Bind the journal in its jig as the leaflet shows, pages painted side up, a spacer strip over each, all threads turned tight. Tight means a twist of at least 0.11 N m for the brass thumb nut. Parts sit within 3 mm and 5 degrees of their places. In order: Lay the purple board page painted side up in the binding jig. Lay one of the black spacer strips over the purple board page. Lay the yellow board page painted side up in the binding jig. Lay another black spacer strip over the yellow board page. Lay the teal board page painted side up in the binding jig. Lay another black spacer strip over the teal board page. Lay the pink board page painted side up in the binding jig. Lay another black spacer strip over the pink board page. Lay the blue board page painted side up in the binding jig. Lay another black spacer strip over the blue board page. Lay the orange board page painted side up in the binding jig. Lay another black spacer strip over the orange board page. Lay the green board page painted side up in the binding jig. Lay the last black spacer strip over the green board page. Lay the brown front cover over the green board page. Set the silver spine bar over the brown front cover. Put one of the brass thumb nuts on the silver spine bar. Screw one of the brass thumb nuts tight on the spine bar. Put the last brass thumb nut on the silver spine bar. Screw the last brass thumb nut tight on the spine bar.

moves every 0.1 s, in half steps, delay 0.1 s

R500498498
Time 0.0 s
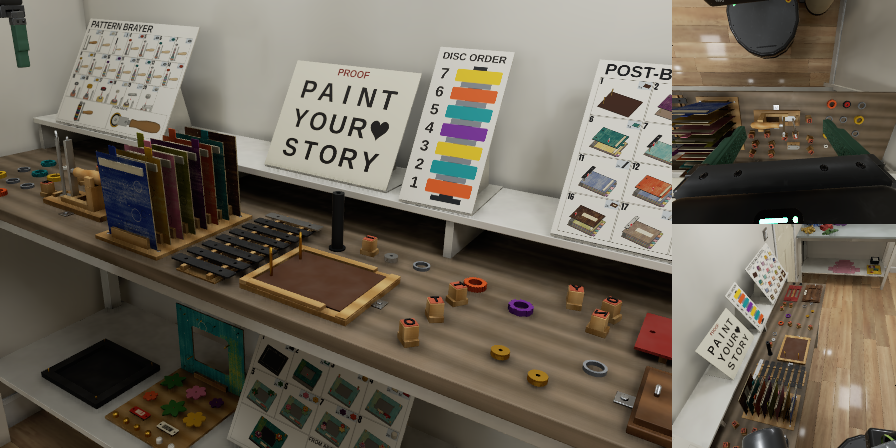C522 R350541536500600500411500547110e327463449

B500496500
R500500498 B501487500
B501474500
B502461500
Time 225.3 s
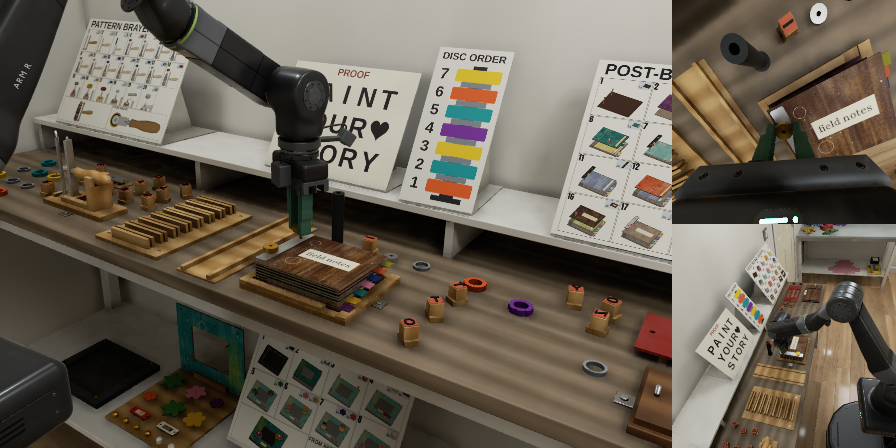C522 R490602490500600500554500416023e429485450

hold
hold
hold
R498500500500550500500
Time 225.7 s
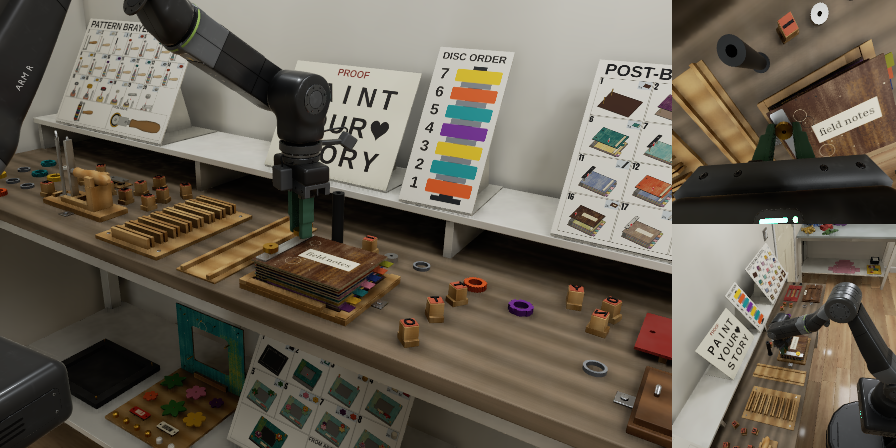C522 R490603490500600501554500416023e430486451

R498500500500598500500
R498500498500614500500
R498500498500616500500
R498500498502618500500
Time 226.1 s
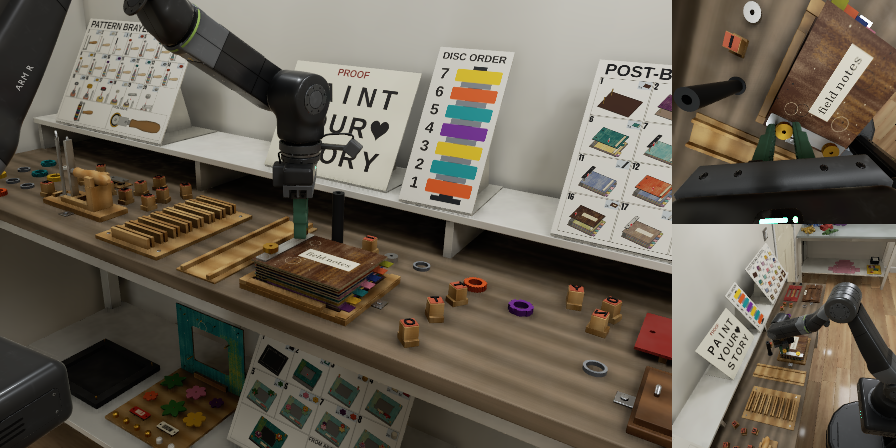C522 R490603490501600500487500401023e430486451

R498500498502618500500
R498500498500616500500
R498500498500616500500
R498500498500618500500
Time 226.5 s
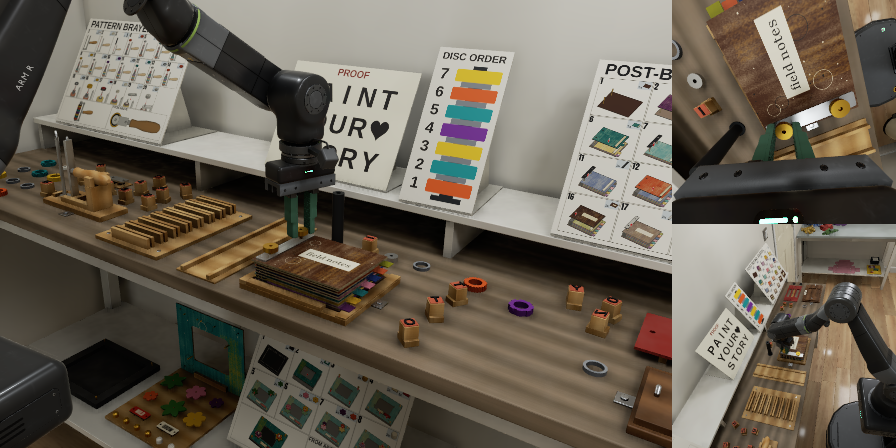C522 R490603490501600500414501448023e430486451

R498500498500618500500
R496500497502616500500
R496500497502616500500
R496500497500618502500
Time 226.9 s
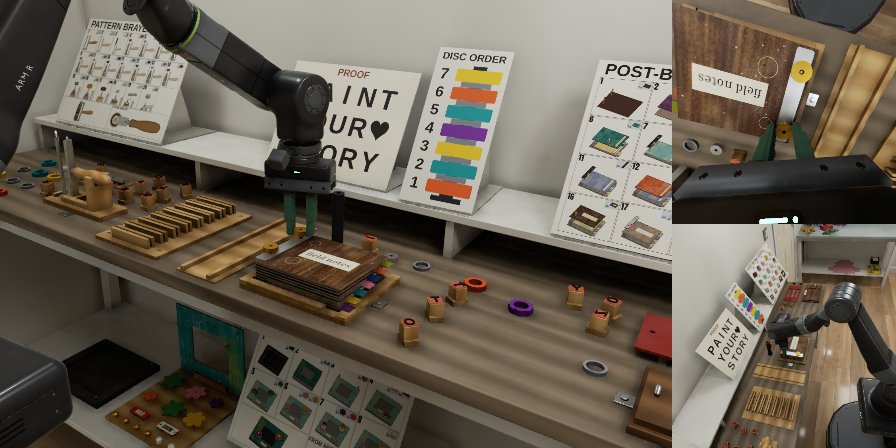C522 R490603490501600501406501534023e430486451

R496500497500618502500
R496500497500616500500
R496500497502616500500
R496500499502618500500
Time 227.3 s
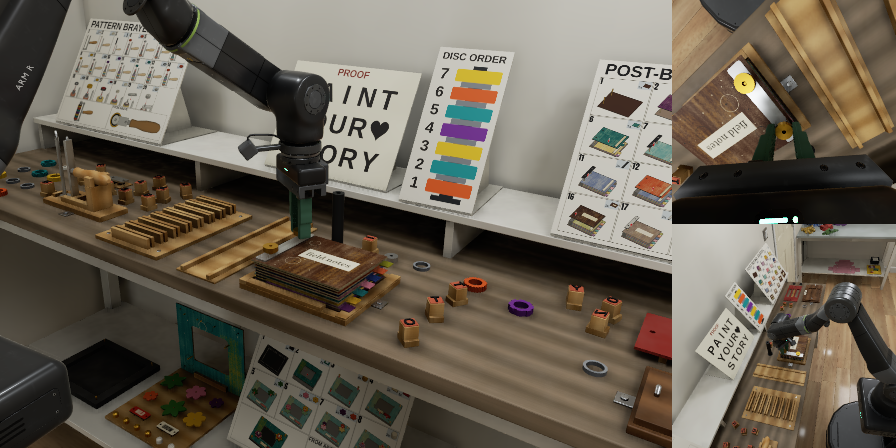C522 R490603490501600500468500595023e430486451

R496500499502618500500
R498500500502616500500
R498500500502616500500
R498500500502618500500
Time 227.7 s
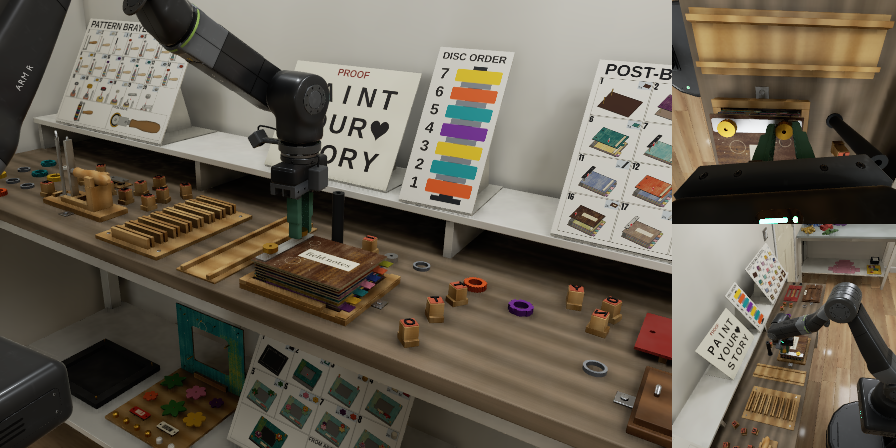C522 R490603490501600500554500584023e430486451

R498500500502618500500
R498500500502616500500
R500500500500616500500
R500500500500618500500
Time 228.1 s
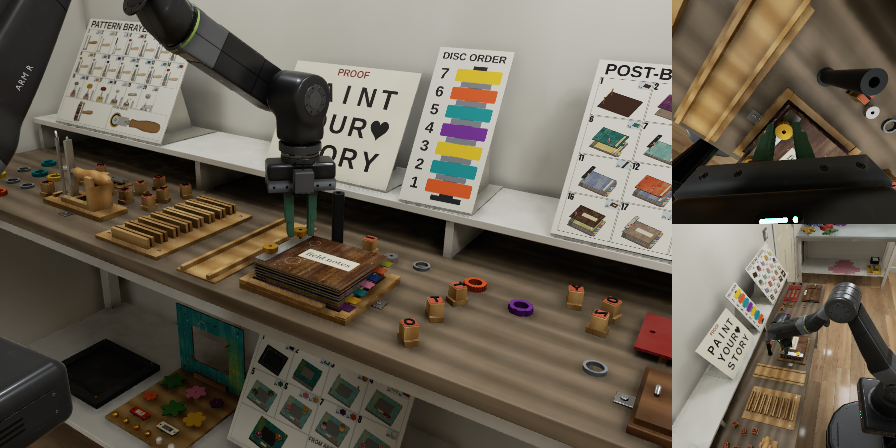C522 R490603490500600500599500510023e430486451

R500500500502610500500
R500500500502568500500
hold
hold
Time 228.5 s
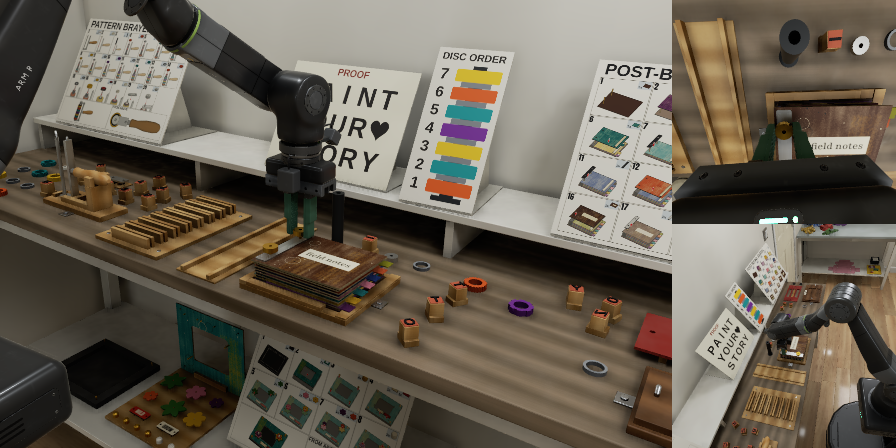C522 R490603490500600500586500449023e430486451

hold
R498498500500500500500
hold
hold
hold
R498498498500500500510
R498498498500500500508
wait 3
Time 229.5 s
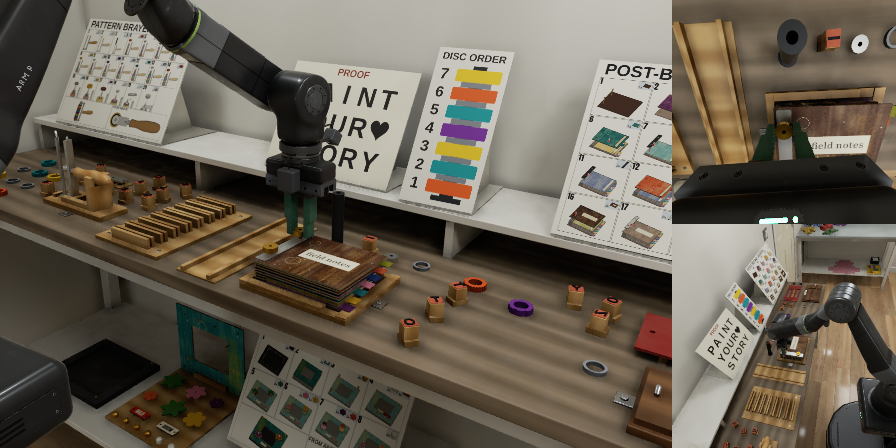C522 R490603490500600500586500449030e430486451

hold
R498500500500480498500
R500500502500434498500
R498500502500398500500
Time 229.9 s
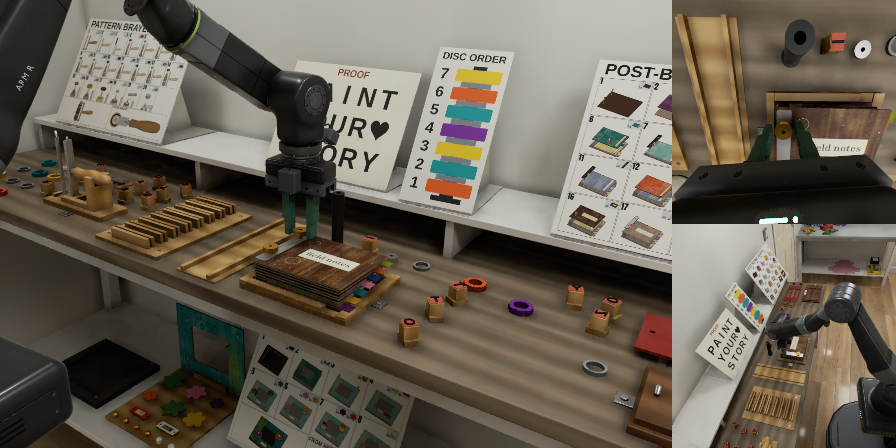C522 R490603490501600500592500460031e430486451

R498500500500386500500
R498498498500384500500
R498498498500382500500
R498498498500382500500
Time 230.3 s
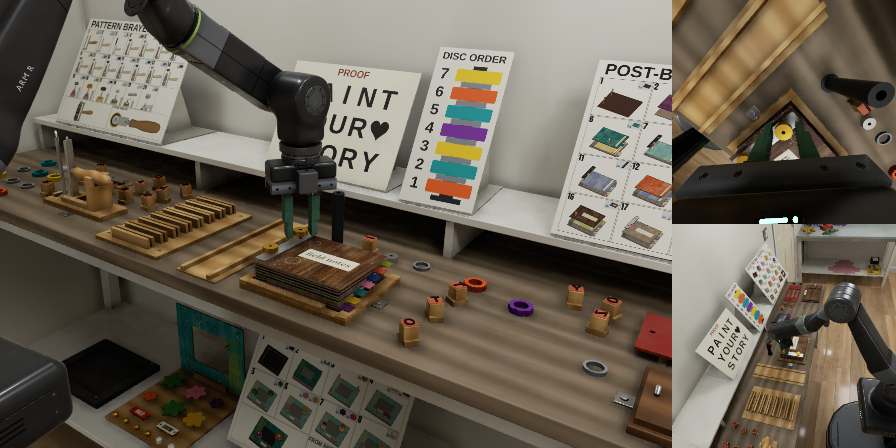C522 R490604490500600500590500545031e430486451

R498498498500384500500
R498498500500384498500
R498498500500382498500
R498498500498382500500
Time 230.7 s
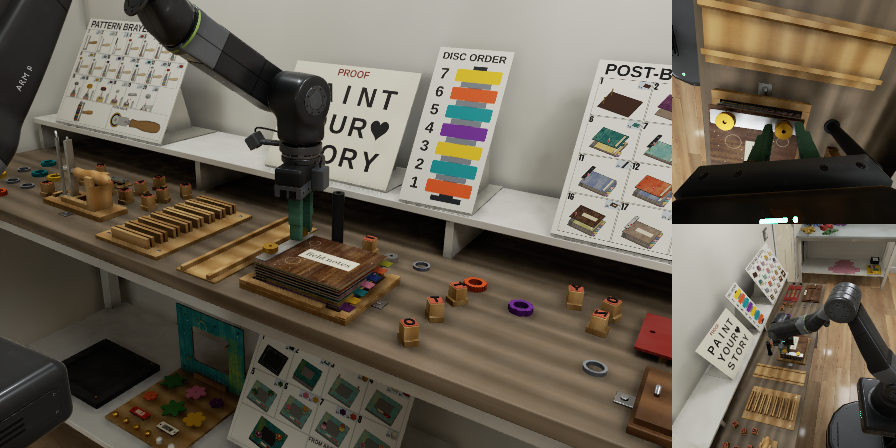C522 R490603490501600501521499598031e430486451

R498498500498384500500
R498500500500384500500
R498498498500382500500
R498498498500382500500
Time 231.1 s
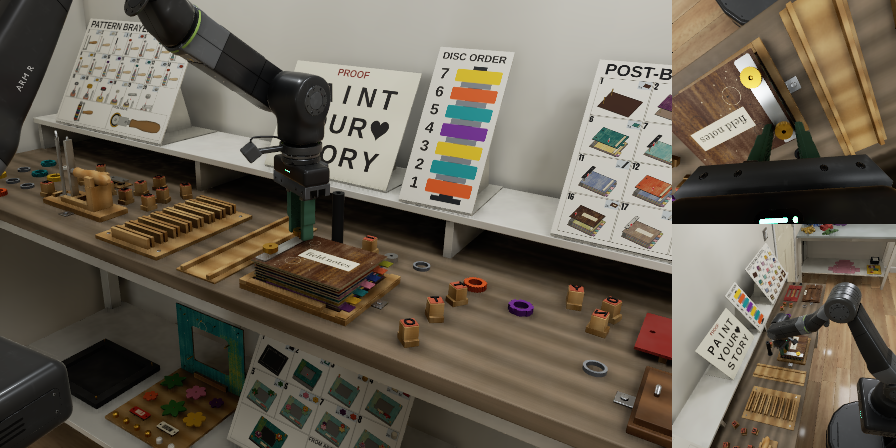C522 R490604490500600500437500578031e430486451

R498498500500384498500
R498498500500384498500
R498498500498382500500
R498498498498382500500
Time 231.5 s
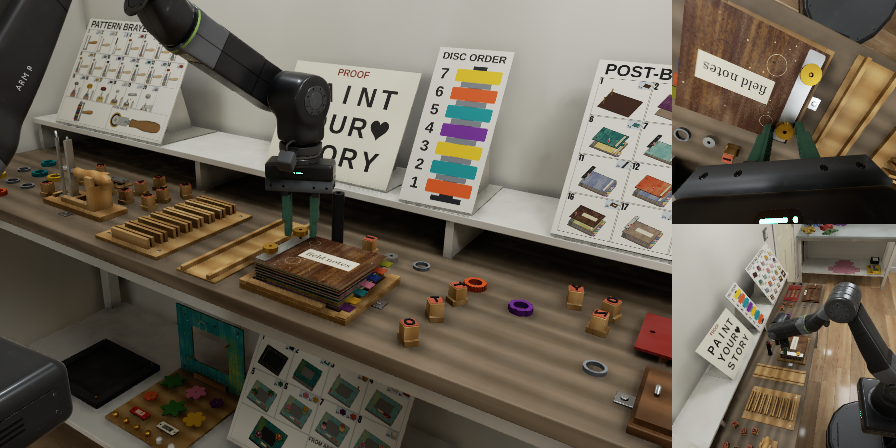C522 R490603490500600501400500499031e430486451

R498500500500384500500
R498498500500384500500
R498498498500382498500
R498498498500382498500
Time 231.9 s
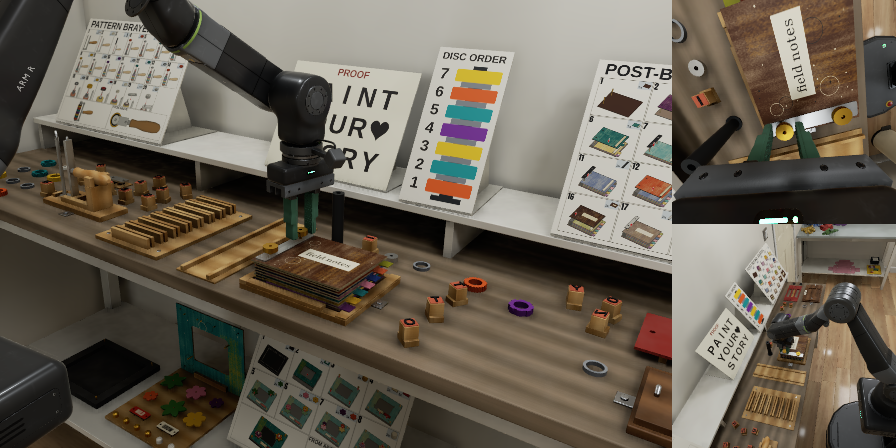C522 R490603490500600500438500421031e430486451

R498498500500384500500
R498498500500384500500
R498498500500382500500
R498498498500402500469
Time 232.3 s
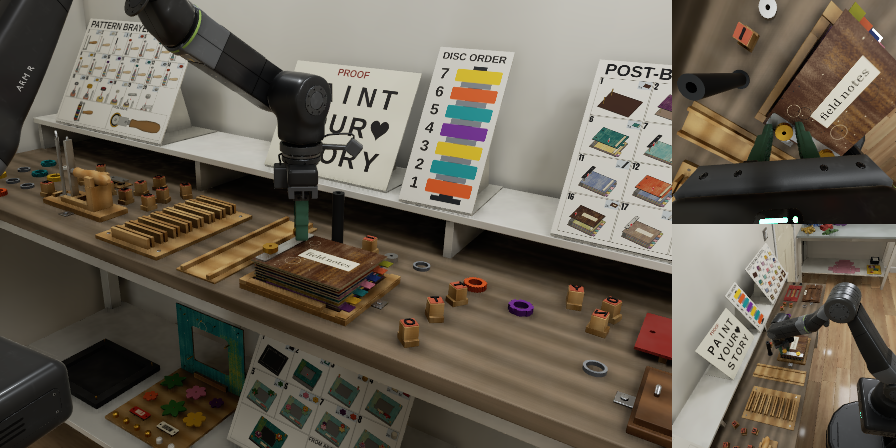C522 R490603490500600500523500403031e430486451

R498500500500448500500
hold
R498498500500498498500
hold
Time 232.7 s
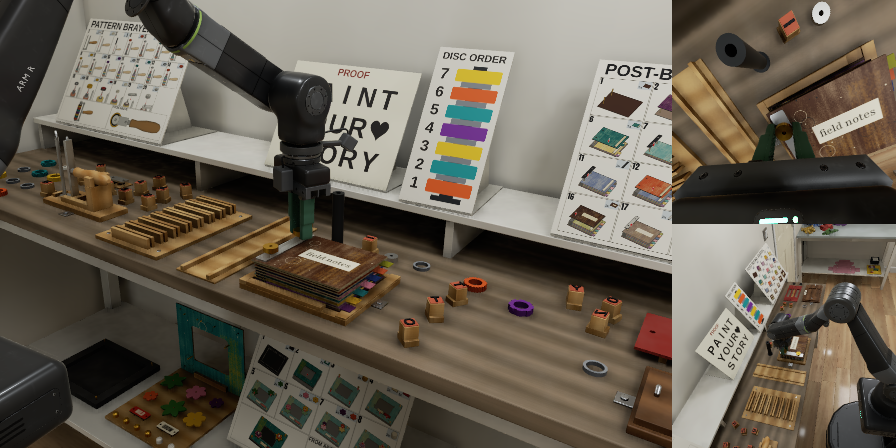C522 R490604490500600500555500416023e430486451

hold
R498498500500520500500
R498498500500566500500
R498498500500602500500
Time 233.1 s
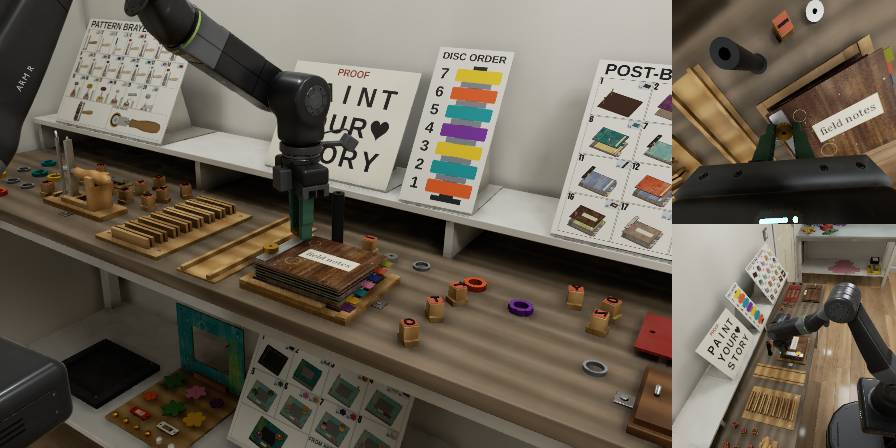C522 R490604490500600500544500410023e430486451

R496498499500614500500
R496498499502616500500
R498498500502618500500
R498498500500618500500
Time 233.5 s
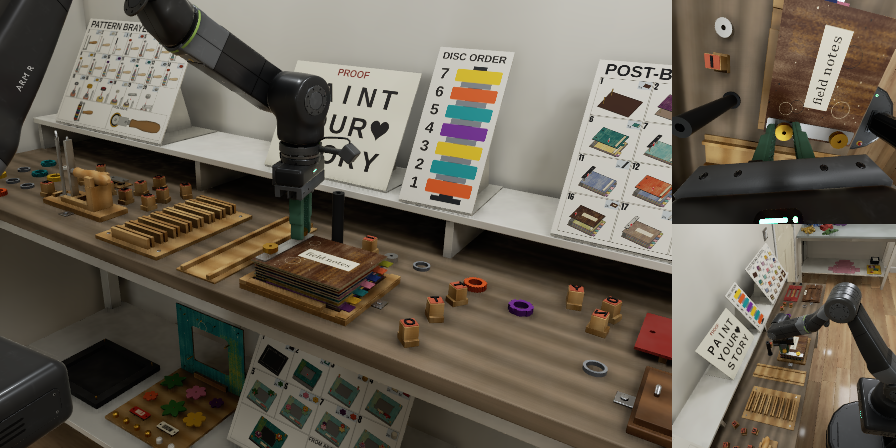C522 R490604490500600500459500409023e430486451

R498498500500616500500
R498498500502616500500
R498498500502618500500
R498498500500618500500
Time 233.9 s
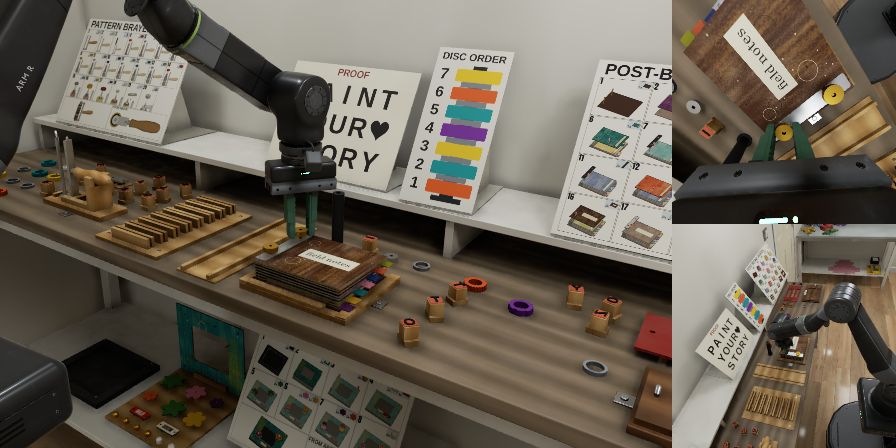C522 R490604490500600500403500475023e430486451

R498498500500618500500
R498498500502616500500
R500498500502616500500
R500498500500618500500
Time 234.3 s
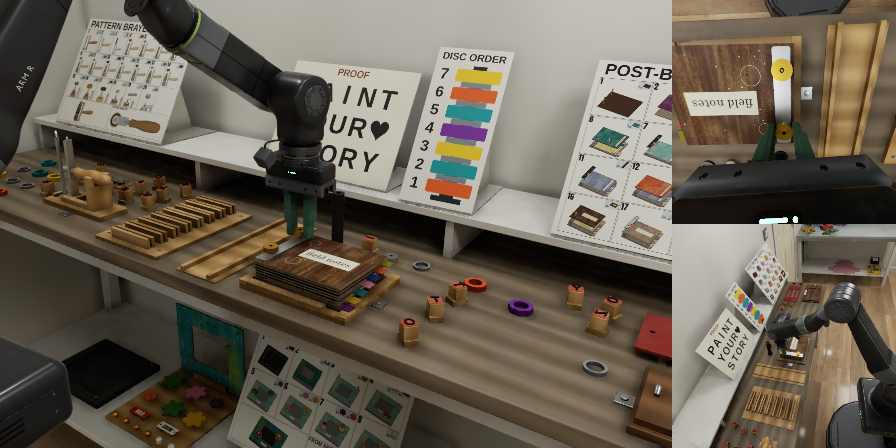C522 R490604490500600500420500560023e430486451

R500498500500618500500
R500498498502616500500
R500498498502616498500
R500498498500618500500
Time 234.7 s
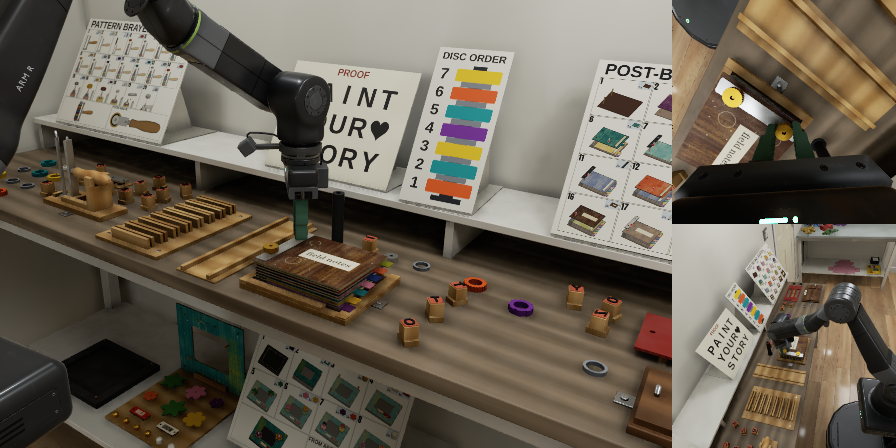C522 R490604490500600500496500600023e430486451

R498498498500618500500
R498498498500618498500
R498498498500618500500
R498498498500616500500
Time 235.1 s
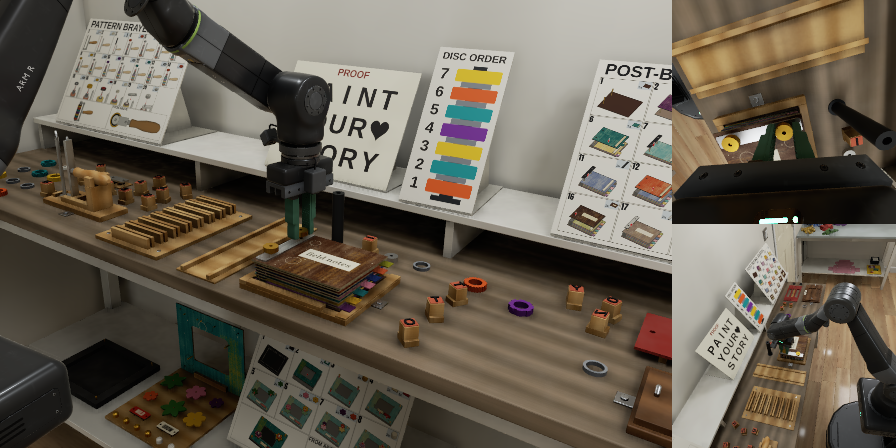C522 R490604491500600500576500565023e430486451

R498498498500616498500
R498498498500618500500
R498498498500618500500
R498498498500598498500
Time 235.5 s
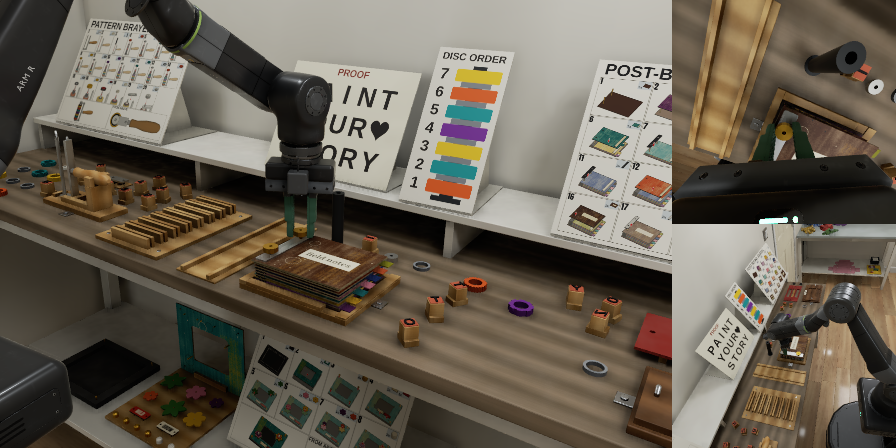C522 R490604490500600500598500481023e430486451

R498498498500552500500
R498498498500516500500
hold
hold
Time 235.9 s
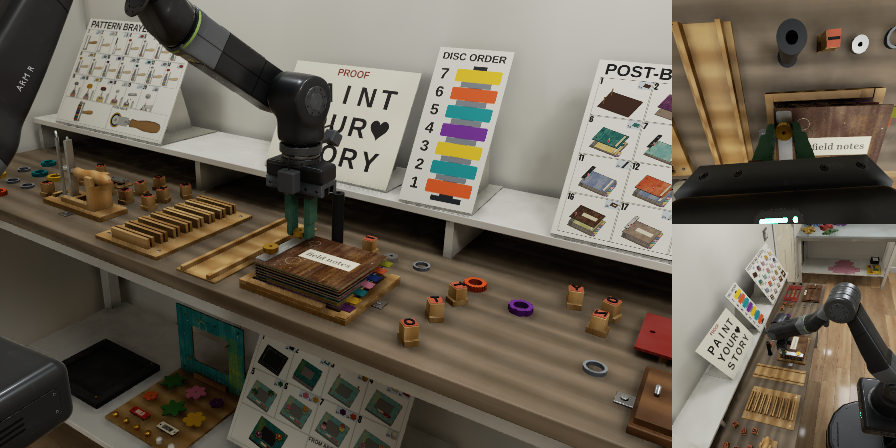C522 R490604490500600500586500448023e430486451

R498498500500498500510
R498498500500498500508
hold
hold
R498500498500482498500
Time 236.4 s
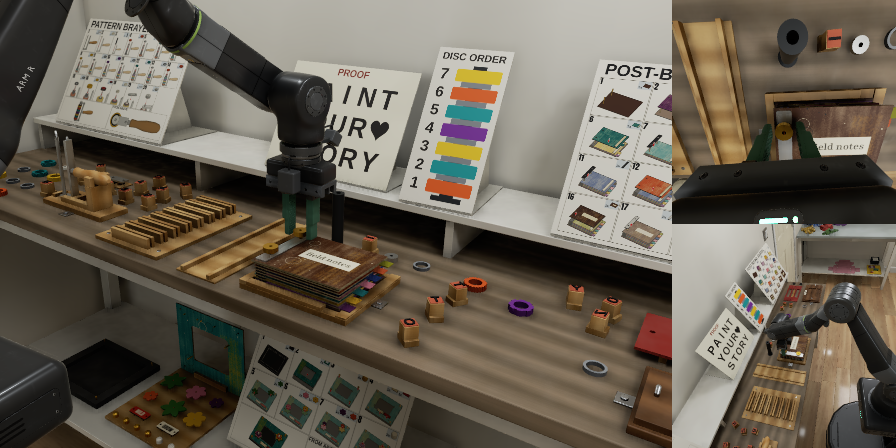C522 R490604490500600500586500449032e430486451

R498500498500436498500
R498498500500398500500
R498498500500386500500
R498498500500384500500
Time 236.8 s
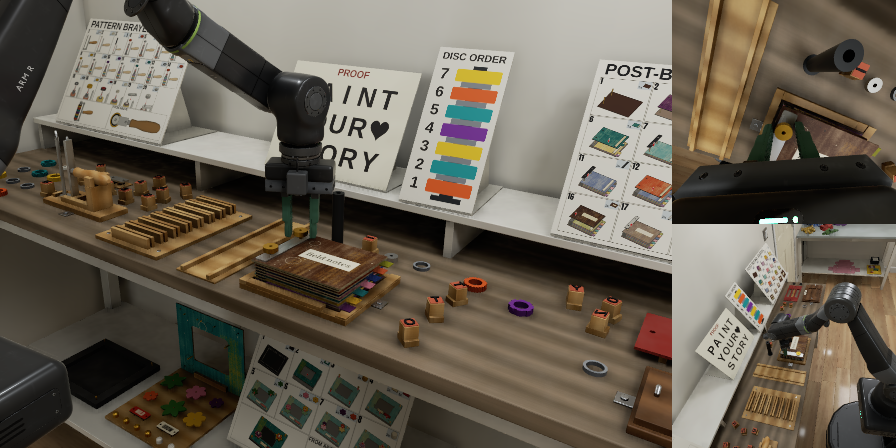C522 R490604490500600500600500501031e430486451

R498498500500382500500
R498498500500382500500
R498498498498382500500
R498498498498384500500
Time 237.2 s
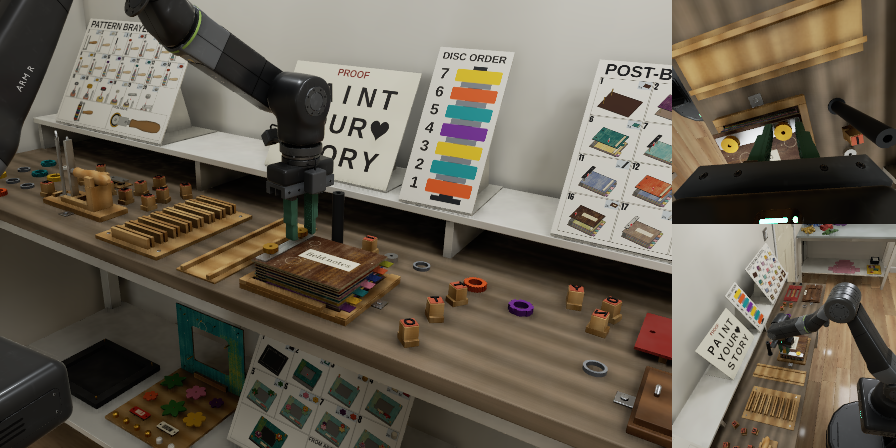C522 R490604490500600500561500579031e430486451

R498498500500384500500
R498498500500382500500
R498498500500382500500
R498500500500384500500
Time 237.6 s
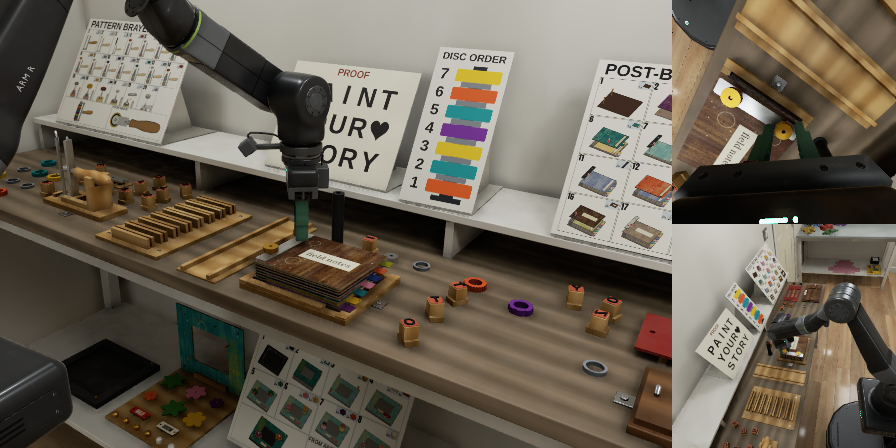C522 R490604490500600500476500597031e430486451

R498500498500384500500
R498498498500382500500
R498498500500382498500
R498498500500384498500
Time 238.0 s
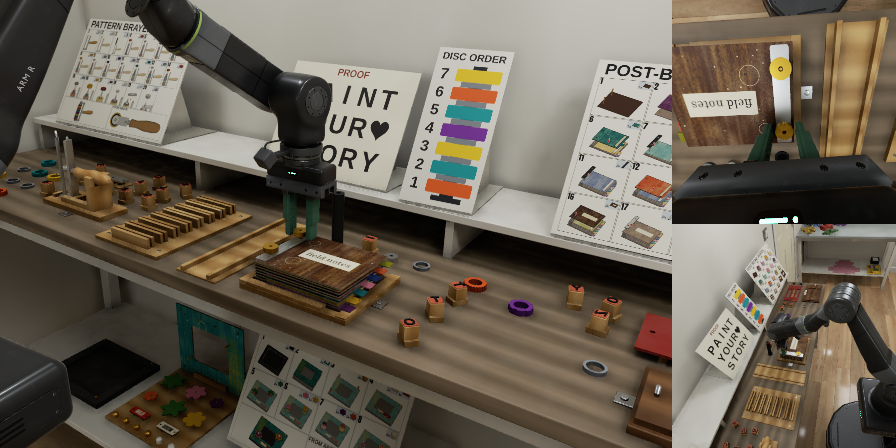C522 R491604490500600500409500542031e430486451

R496498499500384500500
R498498500500382500500
R498498498498382498500
R498498498498384498500
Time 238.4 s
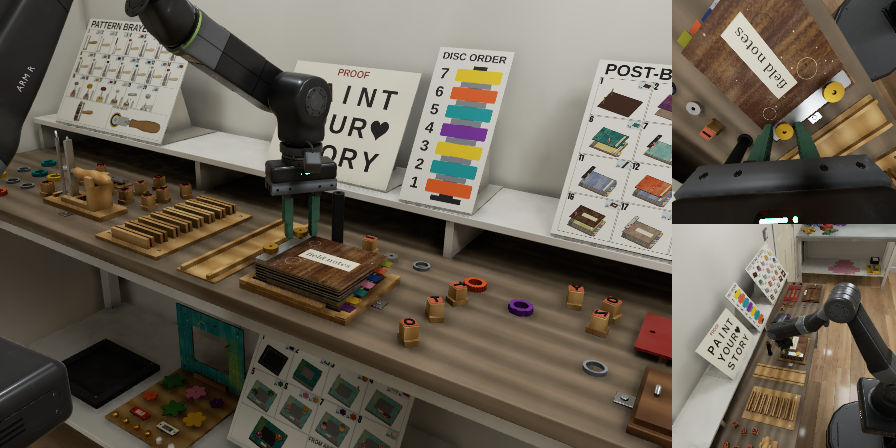C522 R490604490500600500411500455031e430486451

R498498500500384500500
R498498500500382500500
R498498498500382500500
R498498500500384500500
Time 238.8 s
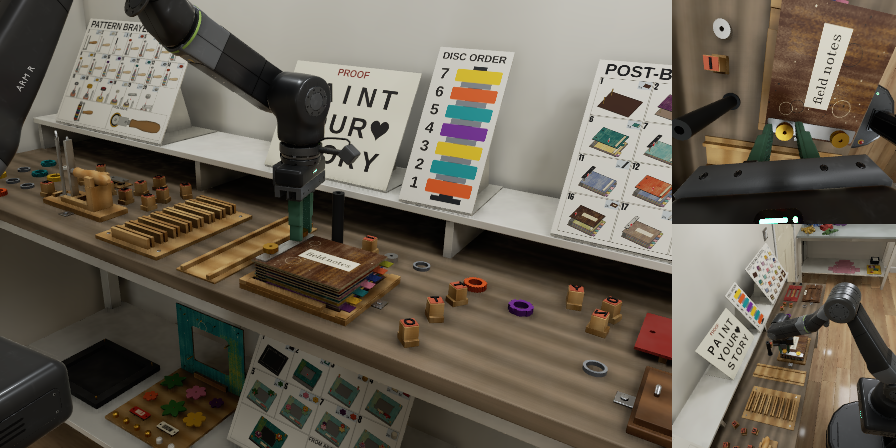C522 R490604490500600500479500402031e430486451

R498498500500384500500
R498498500500402498469
R498498500500446498500
hold
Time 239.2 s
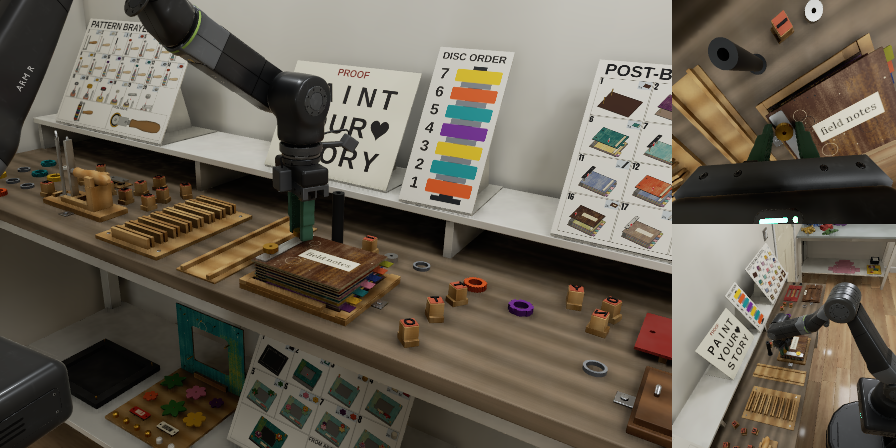C522 R490604490501600500553500415031e430486451

hold
R498500498
hold
R498500498500518500500
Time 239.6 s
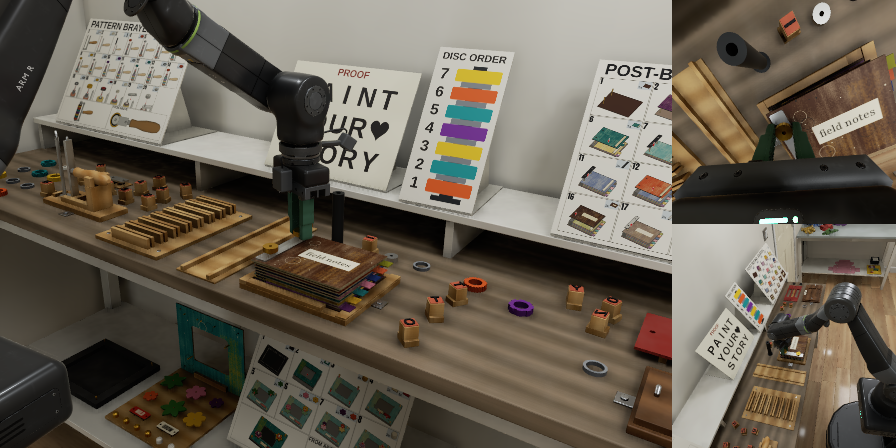C522 R490604490501600500555500416023e430486451

R498500498500564500500
R498500498500602500500
R498500500500616500500
R498500500502618500500
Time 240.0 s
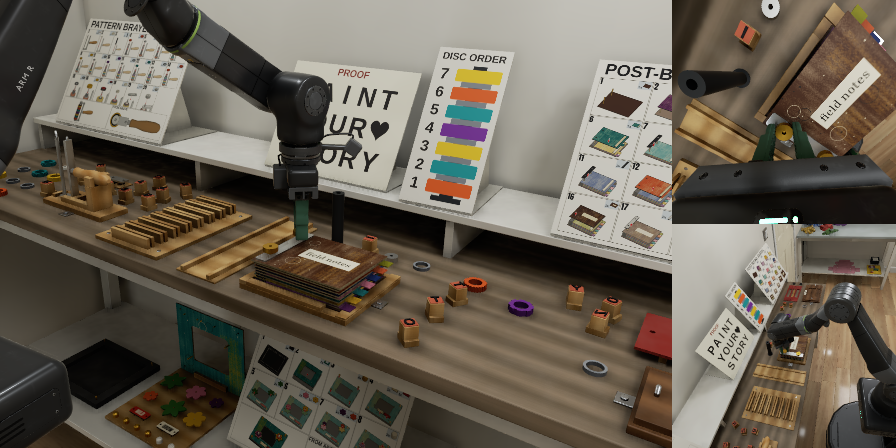C522 R490604490501600500503500400023e430486451

R498500500502618500500
R498500500502616500500
R498500500502616500500
R498500500502618500500
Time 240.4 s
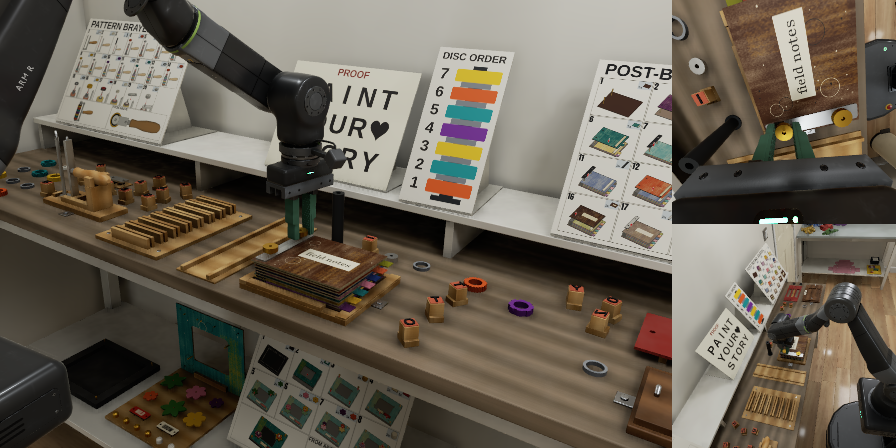C522 R490604490500600500424500435023e430486451

R498500500500618500500
R500500500500618500500
R500500500502616500500
R500500500502616500500
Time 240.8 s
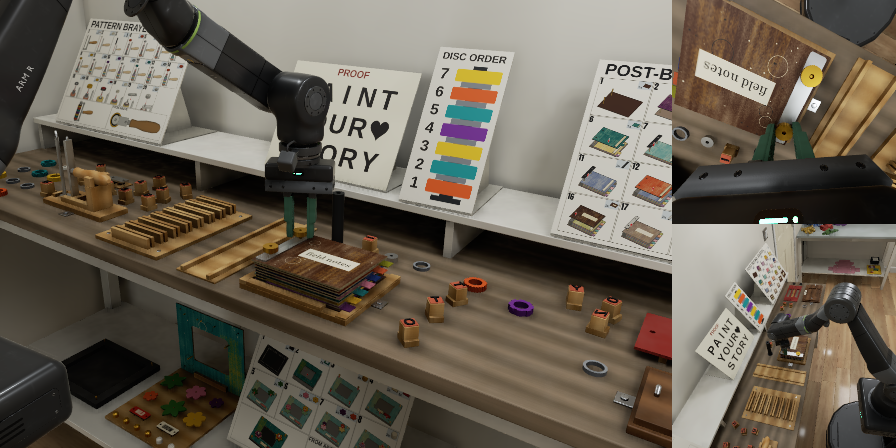C522 R490604490500600500402500519023e430486451

R500500500500618500500
R498500500500618500500
R500500500502618500500
R500500500502616500500
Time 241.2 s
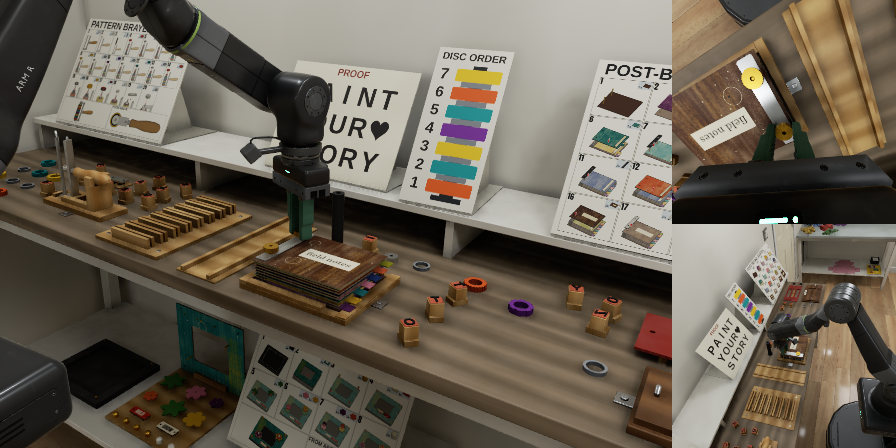C522 R490604490500600500454500589023e430486451

R500500500500616500500
R500500498500618500500
R500500498500618498500
R500500498500618498500
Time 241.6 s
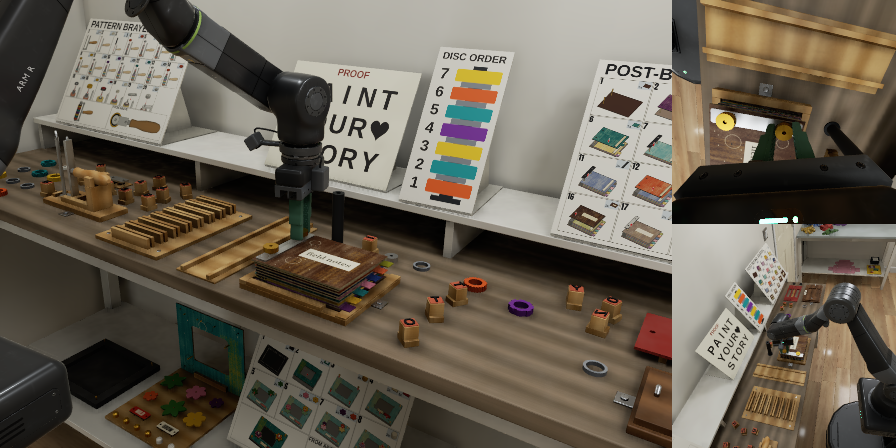C522 R490604491500600500540500592023e430486451

R498500498500618500500
R498500498502616500500
R498500498500616500500
R498500498500618500500
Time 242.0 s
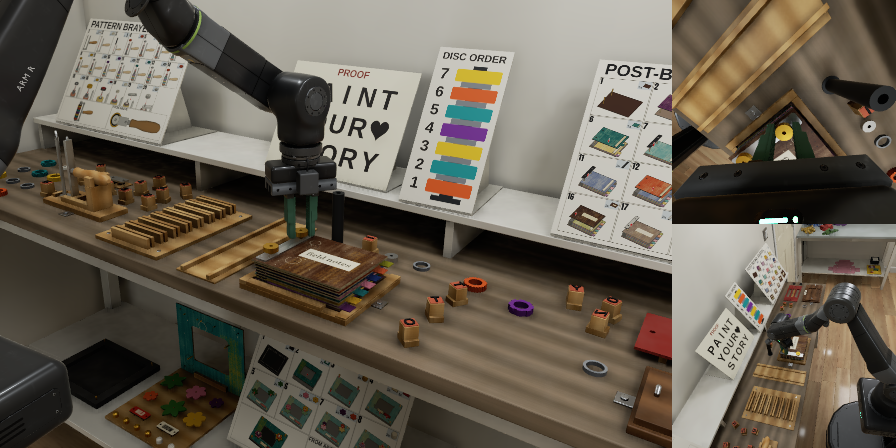C522 R490604491500600500597500526023e430486451

R498500498500618500500
R498500498500598500500
R498500498500552500500
R498500498500516500500
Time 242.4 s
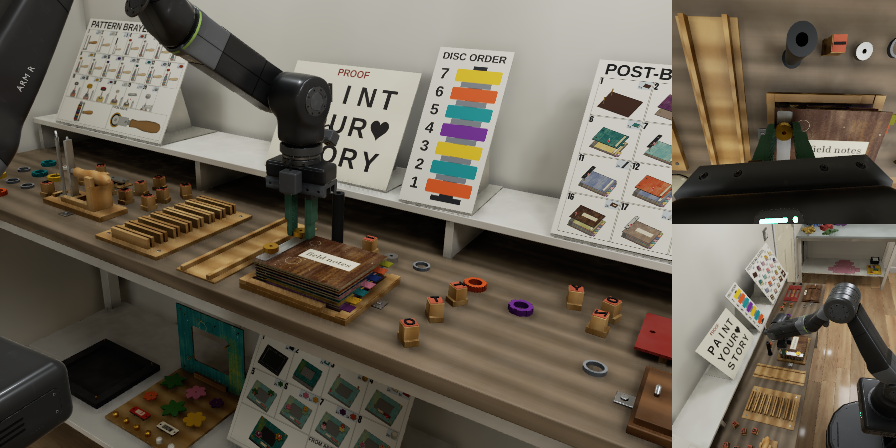C522 R490604491500600500587500451023e430486451

hold
hold
R496500497500498500510
R496500497500500500508
R498500498500500500500
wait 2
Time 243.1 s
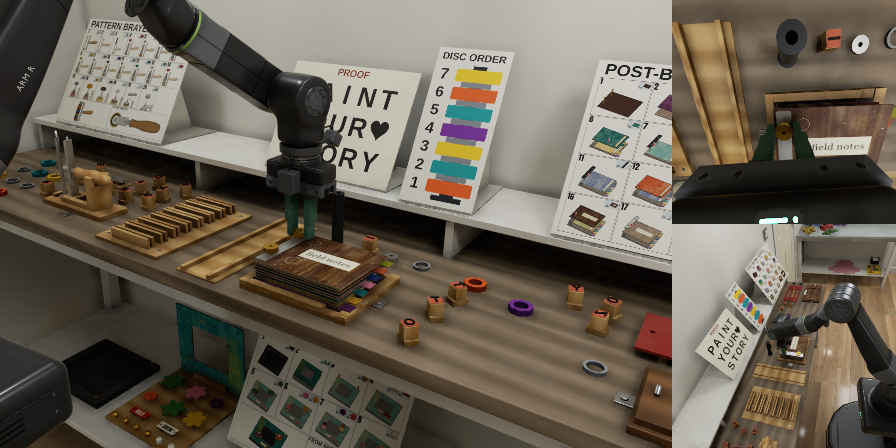C522 R490604490500600500586500449029e430486451

hold
R498498500500482500500
R498498500500436498500
R498498500500398498500
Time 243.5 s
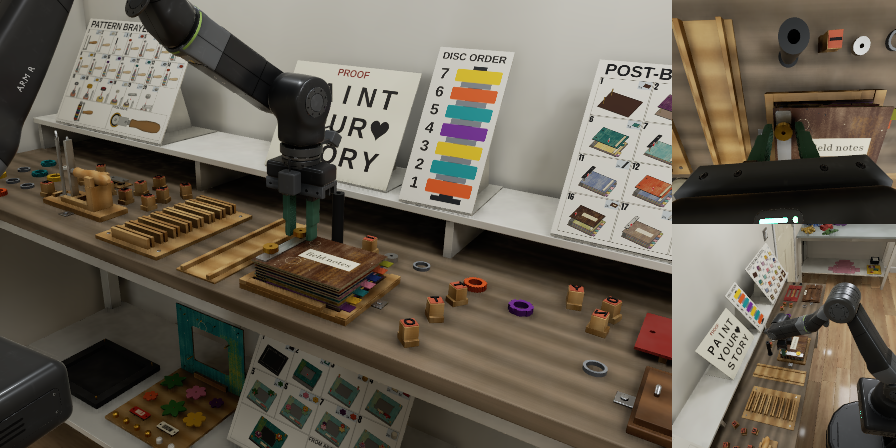C522 R490604490500600500589500454031e430486451

R496498499500384500500
R498498500500382500500
R498498500500382500500
R498498498498384500500
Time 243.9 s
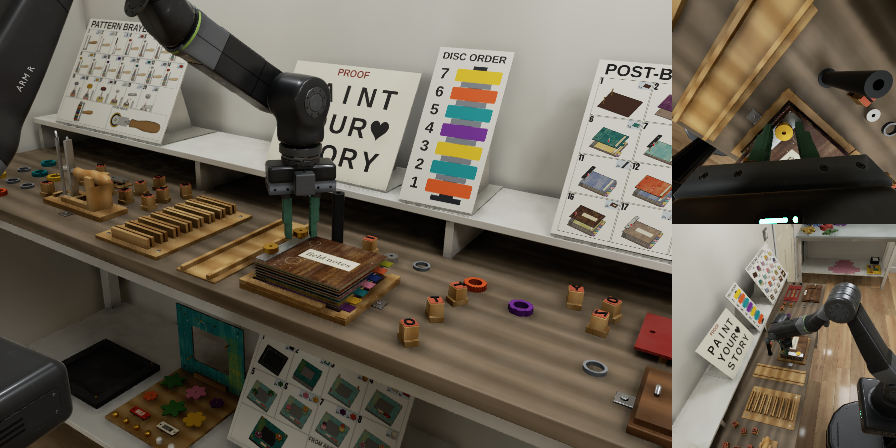C522 R490604490500600501594500535031e430486451

R498500498498384500500
R498500500500382500500
R498498500500382500500
R498498500500384500500
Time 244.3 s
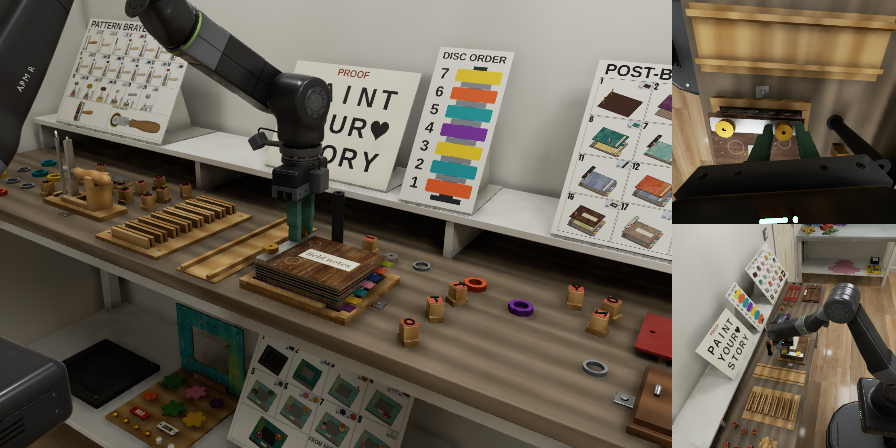C522 R490604490500600500532500595031e430486451

R498498500500384500500
R498498498500382500500
R498498498500382500500
R498498500500384500500
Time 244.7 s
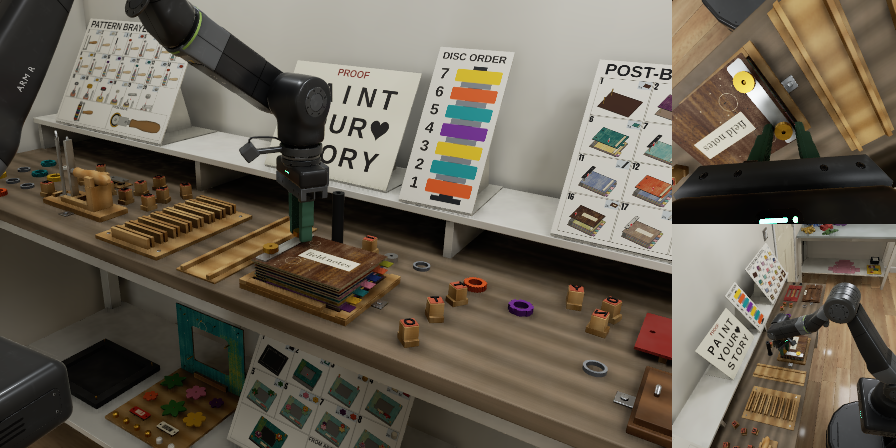C522 R490604490500600500446500584031e430486451

R498498500500384498500
R498498500500382498500
R498498500500382500500
R498500500498384500500
